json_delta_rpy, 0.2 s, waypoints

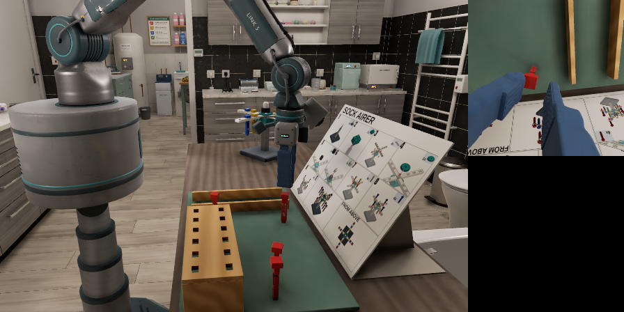R 429 -466 116, 1 1 -100, 70 71 2, 27. Base. Camera -20 -1060 413, 43 85 -31, 89 -46 -1

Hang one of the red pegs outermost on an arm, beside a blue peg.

{"arm": {"position": {"x": -7.4, "y": -9.9, "z": -3.6}, "rotation": {"roll": -0.7, "pitch": 0.7, "yaw": 2.4}}, "base": {"forward": -0.1, "left": 0.0, "turn_left": 0.0}}
